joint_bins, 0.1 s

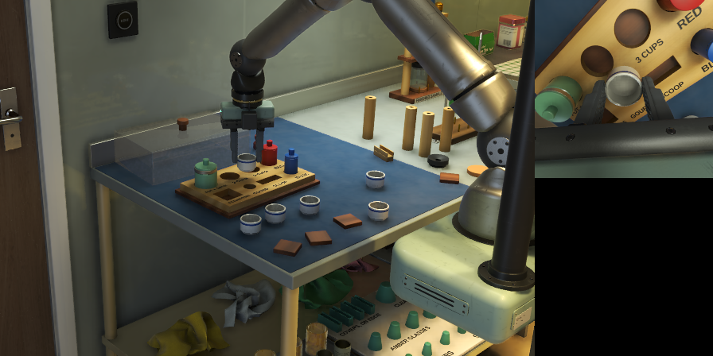R joints -12 43 -5 88 5 50 40, 617 88 80, 0 0 -100, -57 -82 0, 41. Torso joints 473. Camera -627 1219 738, 66 -64 -39, -68 -73 3

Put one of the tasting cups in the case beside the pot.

127 136 127 115 129 135 133 85 128
